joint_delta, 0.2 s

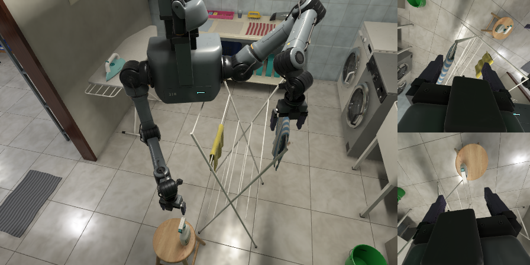R joints 8 -3 -16 90 -7 -98 41, 460 -107 982, 0 0 -100, -30 -95 0, 94. L joints 2 134 12 125 -70 43 136, 348 387 1429, 0 0 -100, 0 -100 0, 94. Torso joints 659. Base. Camera 1015 53 2160, -67 -1 -74, 4 100 -5

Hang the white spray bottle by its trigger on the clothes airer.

R488506516516507497501500 L500501500500500500499500 B499496521
